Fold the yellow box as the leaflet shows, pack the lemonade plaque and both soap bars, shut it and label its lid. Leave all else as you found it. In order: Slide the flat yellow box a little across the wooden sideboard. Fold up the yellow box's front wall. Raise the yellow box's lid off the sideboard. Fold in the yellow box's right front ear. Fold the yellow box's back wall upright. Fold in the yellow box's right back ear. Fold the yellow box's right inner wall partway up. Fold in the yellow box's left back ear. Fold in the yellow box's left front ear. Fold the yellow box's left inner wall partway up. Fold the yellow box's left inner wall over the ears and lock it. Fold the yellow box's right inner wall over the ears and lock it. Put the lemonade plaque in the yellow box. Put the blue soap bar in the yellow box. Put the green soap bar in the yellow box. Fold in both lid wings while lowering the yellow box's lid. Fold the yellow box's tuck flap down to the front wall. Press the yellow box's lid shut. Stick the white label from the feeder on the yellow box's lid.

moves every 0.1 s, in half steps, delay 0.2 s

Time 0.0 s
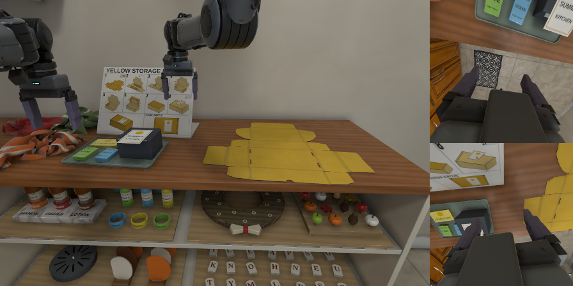C525 R471552460500600500600500495094e508494377 L398554393500600500600500495094e408505303

hold
B501498500
B504491500
B508482500
B513473500
B516465500
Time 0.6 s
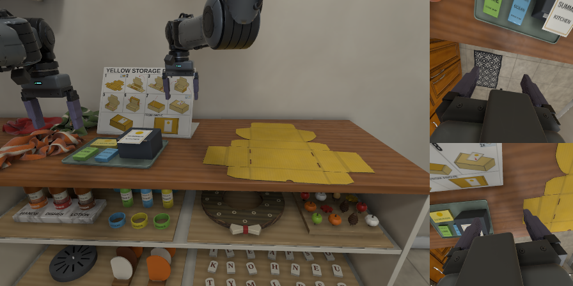C525 R474552461500600500600500495094e512494379 L402554394500600500600500495094e412505304

B519457500
B522451500
B525446500
B527443500
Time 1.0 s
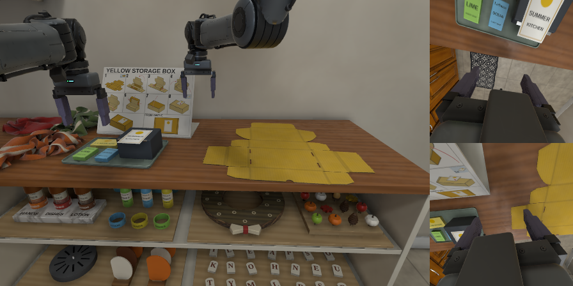C525 R493552469500600500600500495094e530494386 L421554401500600500600500495094e431505312

B528440501
B528439501
B528439500
B527441500
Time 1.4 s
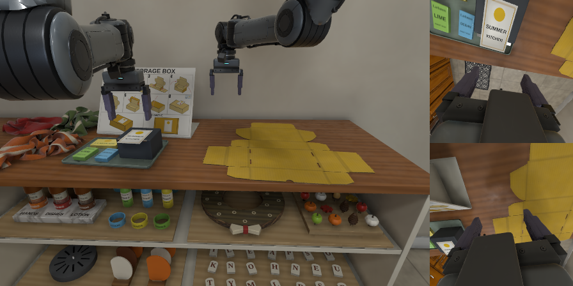C525 R520552480500600500600500495094e557494397 L447554412500600500600500495094e458505322

B526443500
B524447500
B522452500
B519459500
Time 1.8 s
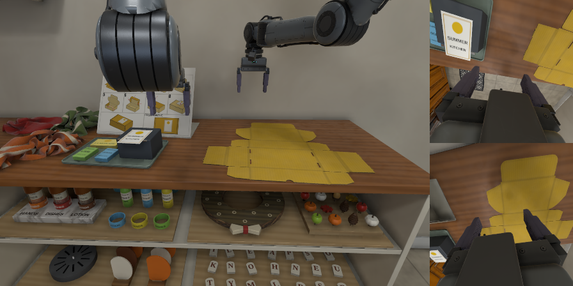C525 R546552490500600500600500495094e583494407 L474554423500600500600500495094e483505333

B516466500
B512474500
B508482500
B504491500
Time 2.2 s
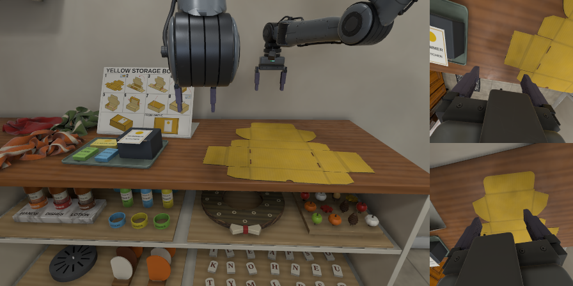C525 R562552497500600500600500495094e599494414 L490554429500600500600500495094e499505339

hold
hold
hold
hold
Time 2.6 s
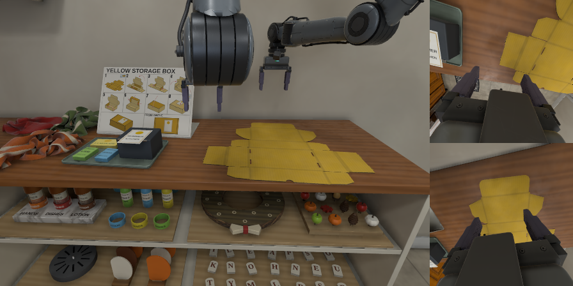C525 R563552497500600500600500495094e601494415 L491554430500600500600500495094e501505340

hold
hold
hold
R505502503503498499500
R514506509506494496500
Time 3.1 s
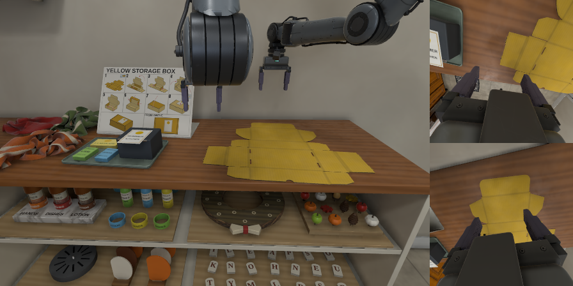C525 R564552497500600500600500495094e601494415 L491554430500600500600500495094e502505340

R526512515511490492500
R539516521515484487500
R549518528520478485500
R553516534526472483500
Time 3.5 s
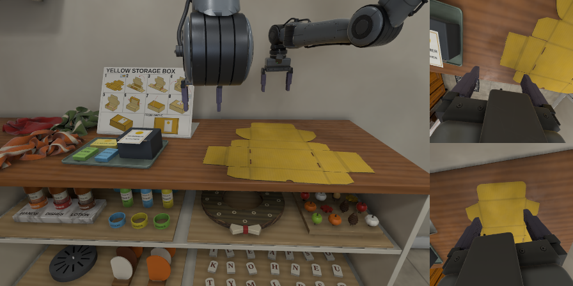C525 R569554500506600508600494503094e606495415 L491554430500600500600500495094e502505340

R552510540528466482500e571508505
R545500541530458483500e581502507
R535492539532452484500e588496506
R524492525531446486500e594488507
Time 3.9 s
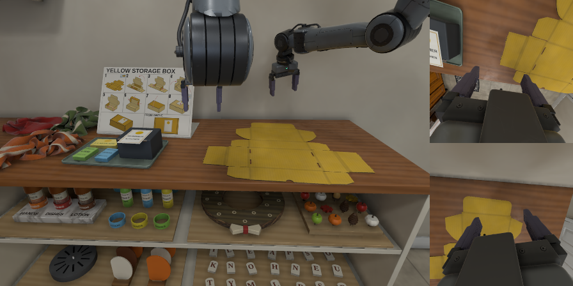C525 R580556509514594531594478525094e621497416 L492554430500600500600500495094e502505340

R514500502524440487500e599482505
R512512475514438489500e598476503
R519532442504438491500e601472497
R530550413493440492500e598466494
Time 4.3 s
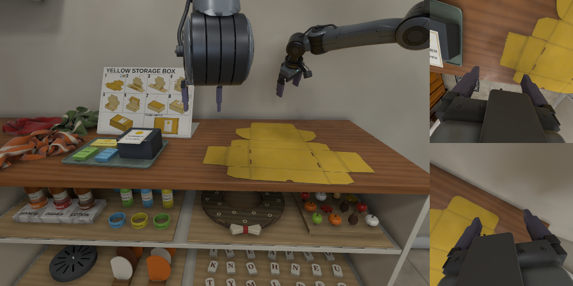C525 R584556509504585552572462557094e642493417 L492554430500600500600500495094e502505340

R544562388482444491500e594462489
R557564370476452491500e586460486
R571564356469458492500e579460482
R579556354466464493500e571460481
